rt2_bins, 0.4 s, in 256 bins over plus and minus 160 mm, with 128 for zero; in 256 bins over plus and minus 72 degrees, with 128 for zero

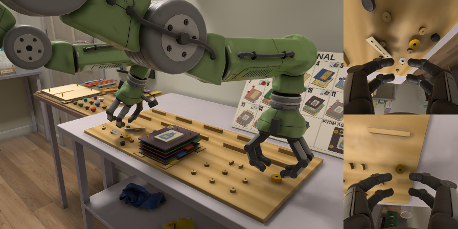R 458 -283 844, -9 -1 -100, 13 -99 0, 32, tips 18 -24 131, 18 24 131, -18 24 130, -18 -23 131. L 395 220 855, -14 41 -90, -95 -32 0, 25, tips 18 20 131, 18 -21 131, -18 -20 130, -18 20 130. Base. Camera -100 -529 1183, 66 68 -33, 71 -70 -2

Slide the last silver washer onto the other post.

0 128 128 128 128 128 128 190 128 128 128 128 128 128 128 128 128 128 128 128 116 155 124 135 130 137 204 128 128 128 128 128 128 128 128 128 128 128 128 128 128 128
